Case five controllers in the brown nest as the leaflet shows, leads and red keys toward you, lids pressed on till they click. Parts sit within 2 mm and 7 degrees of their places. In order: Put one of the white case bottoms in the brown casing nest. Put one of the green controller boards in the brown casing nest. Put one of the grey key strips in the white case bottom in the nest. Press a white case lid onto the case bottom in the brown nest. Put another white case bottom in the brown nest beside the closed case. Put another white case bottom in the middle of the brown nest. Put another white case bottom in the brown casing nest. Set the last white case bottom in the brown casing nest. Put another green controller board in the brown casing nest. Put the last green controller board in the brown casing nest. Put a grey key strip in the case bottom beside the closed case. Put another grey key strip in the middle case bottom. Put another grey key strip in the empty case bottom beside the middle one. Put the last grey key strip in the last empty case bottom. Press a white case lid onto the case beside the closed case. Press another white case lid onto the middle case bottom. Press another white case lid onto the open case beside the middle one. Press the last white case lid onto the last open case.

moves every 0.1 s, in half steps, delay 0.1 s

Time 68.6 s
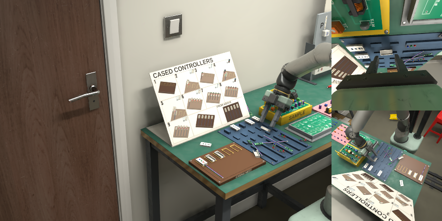C527 R597709621458585468561500421045e641615563

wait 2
R500502500
R500506500
R500512500500502500500e507502505
R500516500
R502518501
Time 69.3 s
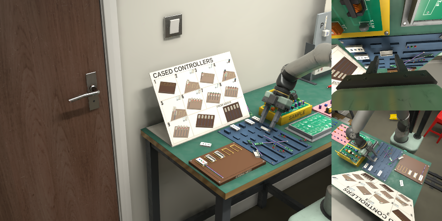C527 R597710621458585468561500420045e642615564

R500518500
R500514500
R500508500
R500504500
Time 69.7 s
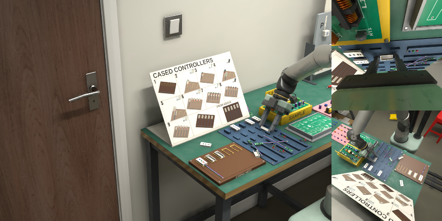C527 R597713622458585469560500420045e642616566

hold
hold
R500498500501500498492
hold
